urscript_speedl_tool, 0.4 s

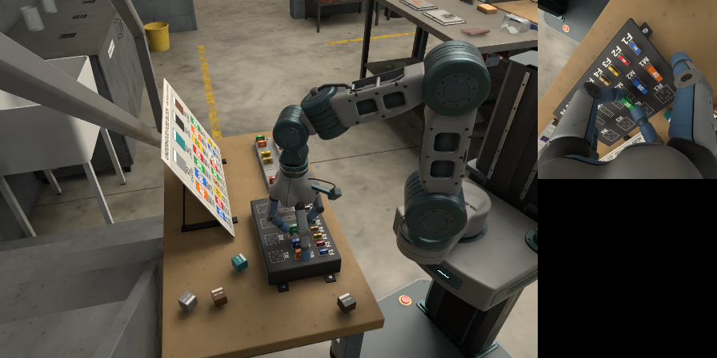R 29 659 660, 1 100 -1, -98 0 -19, 23, tips 0 -20 156, 97 0 156, 0 21 157, -97 0 156. Base. Camera 745, -3 62 79, 100 5 0

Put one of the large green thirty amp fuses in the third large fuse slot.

speedl(in_tool([0.000, 0.000, 0.026, 0.00, 0.00, 0.00]), a=5)
rq_move(243)
set_thumb([0.000, 0.000, 0.000])
set_index([0.000, 0.000, 0.000])
set_middle([0.000, 0.000, 0.000])
set_ring([0.000, 0.000, 0.000])
set_base([0.000, 0.000, 0.000])
